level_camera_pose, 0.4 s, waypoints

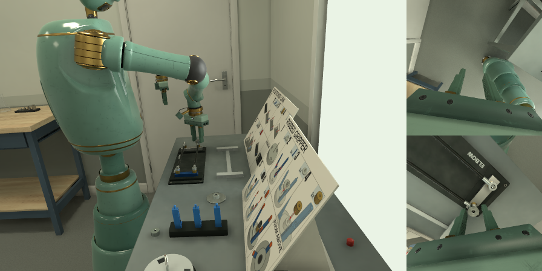R -59 445 1220, 1 100 0, -75 0 66, 34. L -246 336 1581, 0 100 0, 26 0 -97, 40. Base. Camera 508, -3 33 94, 100 8 0
R485611555501600500425500566034 L439584645500600500526500403040 B500500500

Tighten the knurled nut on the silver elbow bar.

R485611555501600500401501483034 L438584645500600500526500403040
